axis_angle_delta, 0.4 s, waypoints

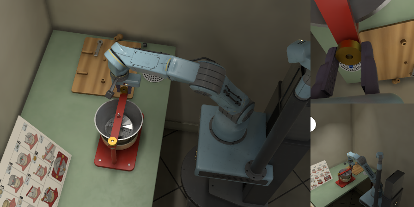R 522 48 190, 0 0 -100, 100 0 0, 30. Base. Camera 324 932 1473, 4 -55 -84, -99 -13 4

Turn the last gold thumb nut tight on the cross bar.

position: -0.5 -1.1 0.0; rotation: 0.00 0.00 -1.00 52.1; gripper: 0.0
base: 0.0 0.0 0.0
